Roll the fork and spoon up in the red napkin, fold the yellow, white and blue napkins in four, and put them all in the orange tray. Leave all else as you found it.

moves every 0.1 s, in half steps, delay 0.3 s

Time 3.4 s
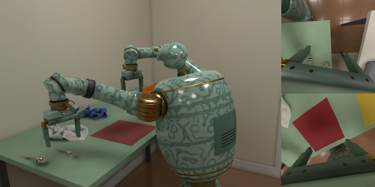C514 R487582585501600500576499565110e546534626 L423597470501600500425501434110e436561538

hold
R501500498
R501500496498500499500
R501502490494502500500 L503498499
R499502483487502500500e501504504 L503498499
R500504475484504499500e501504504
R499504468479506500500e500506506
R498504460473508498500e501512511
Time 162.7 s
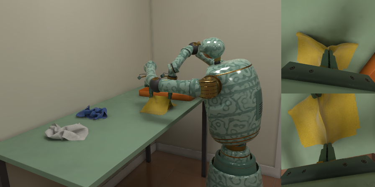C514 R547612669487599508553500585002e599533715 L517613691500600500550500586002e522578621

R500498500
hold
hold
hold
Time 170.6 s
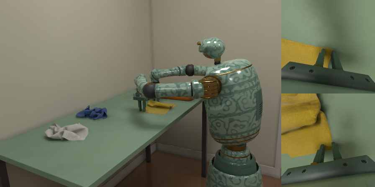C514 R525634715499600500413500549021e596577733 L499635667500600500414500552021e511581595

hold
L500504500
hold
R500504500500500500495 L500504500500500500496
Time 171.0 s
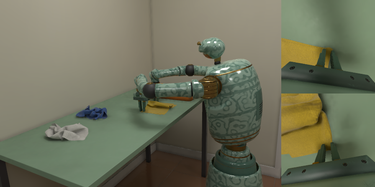C514 R525634715499600499413500549018e596577733 L499635667500600500414500552017e511581595

hold
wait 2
R500504500500500500496 L500504500500500500496
hold
hold
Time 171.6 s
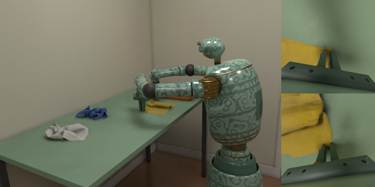C514 R525634715499600499413500549013e596577733 L499635667500600500414500552013e511581595

hold
R500504500500500500496 L500504500500500500497
hold
L501504498500500500506
hold
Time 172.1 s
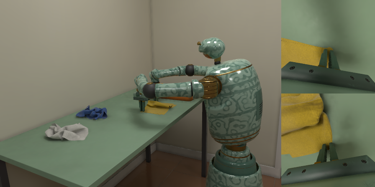C514 R525634715499600499413500549008e596577733 L499635667500600500414500552001e511581595

L500504500500500500495
hold
hold
hold
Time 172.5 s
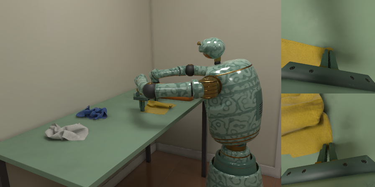C514 R525634715499600499413500548008e596577733 L499635667499600500415499552003e511581595

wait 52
L500494500500500500510
L500486500500500500524
L500486500
L503490499500500500518
hold
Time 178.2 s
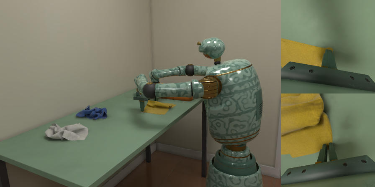C514 R525634715499600499413500548008e596577733 L499634667499600500415499552023e511580595

hold
L501508498
L503516499
L503516499
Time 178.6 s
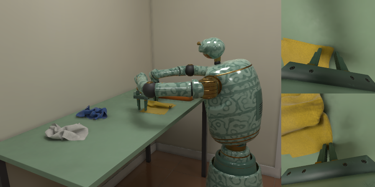C514 R525634715499600499413500548008e596577733 L499632667499600500415499552042e511580595

L500510500
hold
hold
L500504500500500500495
